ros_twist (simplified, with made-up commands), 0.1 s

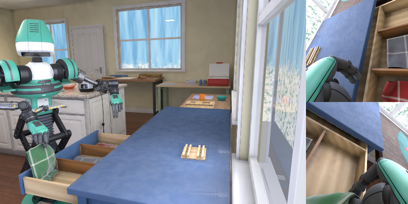R 460 -237 890, -1 0 -100, 100 8 -1, 0, tips 12 32 125, 21 46 124, 8 47 125, -10 43 56, -22 42 51. L 485 236 950, -1 0 -100, -82 57 1, 48, tips 15 -15 124, 24 -78 125, 7 -78 126, -10 -40 66, -21 -39 59. Base. Camera 1565 -770 1329, -59 78 -20, 80 60 -3

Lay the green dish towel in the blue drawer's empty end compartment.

right_twist: {linear: {x: 0.143, y: 0.049, z: -0.119}, angular: {x: -0.02, y: -0.15, z: 0.19}}
right_gripper: {position: 0.000}
right_thumb: {thumb_x: 0.000, thumb_y: 0.000, thumb_z: 0.000}
right_index: {index_x: 0.000, index_y: 0.000, index_z: 0.000}
right_middle: {middle_x: 0.000, middle_y: 0.000, middle_z: 0.000}
right_ring: {ring_x: 0.000, ring_y: 0.000, ring_z: 0.000}
right_little: {little_x: 0.000, little_y: 0.000, little_z: 0.000}
left_twist: {linear: {x: 0.000, y: 0.000, z: 0.000}, angular: {x: 0.00, y: 0.00, z: 0.00}}
left_gripper: {position: 0.048}
left_thumb: {thumb_x: 0.000, thumb_y: 0.000, thumb_z: 0.000}
left_index: {index_x: 0.000, index_y: 0.000, index_z: 0.000}
left_middle: {middle_x: 0.000, middle_y: 0.000, middle_z: 0.000}
left_ring: {ring_x: 0.000, ring_y: 0.000, ring_z: 0.000}
left_little: {little_x: 0.000, little_y: 0.000, little_z: 0.000}
cmd_vel: {linear: {x: 0.000, y: 0.000}, angular: {z: 0.00}}
